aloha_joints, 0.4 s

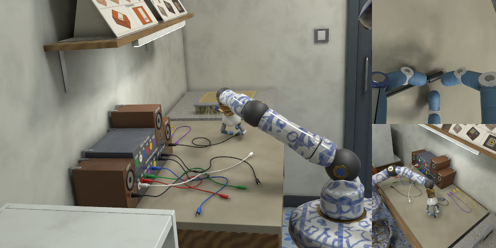R joints 5 60 -66 64 32 58 100, 532 -464 20, -3 -54 -84, -89 -36 27, 24, tips 0 -20 133, 17 10 132, -18 10 132. Torso joints 381. Base. Camera 58 1396 687, 35 -89 -30, -94 -34 -8
[0.089, 1.044, -1.152, 1.109, 0.556, 1.012, 1.748, 0.17, 0.000, -0.020, 0.133, 0.017, 0.010, 0.132, -0.018, 0.010, 0.132, 0.381, 0.000, 0.000, 0.000]

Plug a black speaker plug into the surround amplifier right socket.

[0.090, 1.065, -1.136, 1.131, 0.566, 0.972, 1.749, 0.17, 0.000, -0.020, 0.133, 0.017, 0.010, 0.132, -0.018, 0.010, 0.132, 0.381, 0.000, 0.000, 0.000]
